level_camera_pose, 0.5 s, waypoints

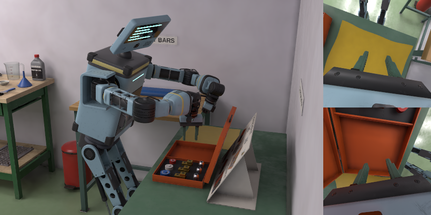R 145 763 1803, -1 100 3, -100 -1 -5, 50. L 223 772 2089, -41 91 6, 19 2 98, 50. Base. Camera 1739, 0 32 95, 100 0 0
R536691701499600503400499495050 L556693772459591506519502598050 B500500500

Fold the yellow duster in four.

R557695727501600505404499528050 L568693783487598516582502557050
